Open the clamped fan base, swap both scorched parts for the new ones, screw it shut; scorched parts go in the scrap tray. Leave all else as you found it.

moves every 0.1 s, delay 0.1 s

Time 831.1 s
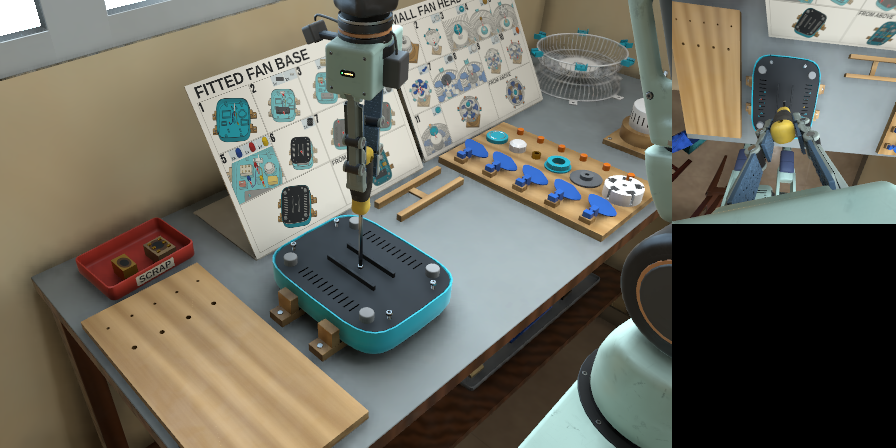C536 R506613436500600500555500584031e547498373

R498503500499559500500
R498503500500560500500
R499503500500560500500
R499503501500560500500
R499503501500560500500
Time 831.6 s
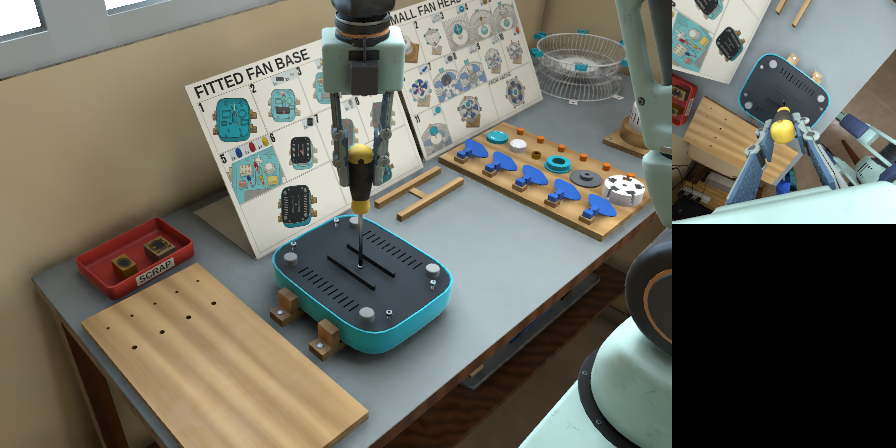C536 R505614436500600500600500491031e543499371

R499503501500560500500
R499503501500559500500
R500502501500554500500
R500498500500535500500
R500495500500510500500
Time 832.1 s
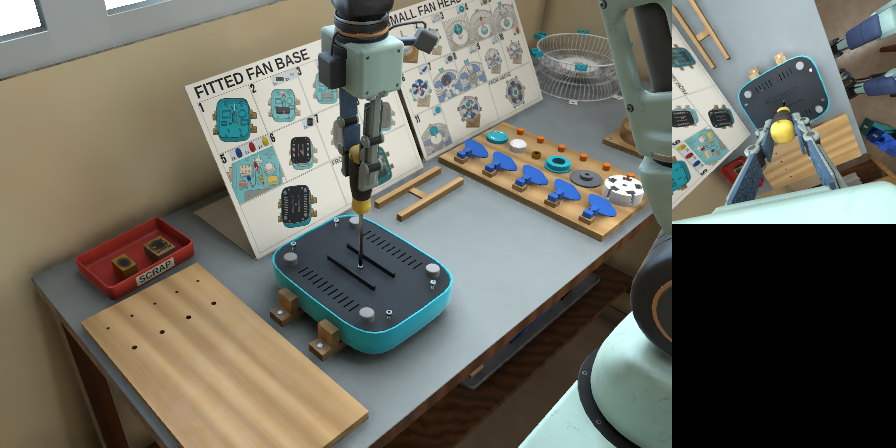C536 R505614437500600500541500409031e539500369

R500495499500479500500
R500497499500455500500
R500499499500444500500
R501500499500443500500
R501500498500442500500
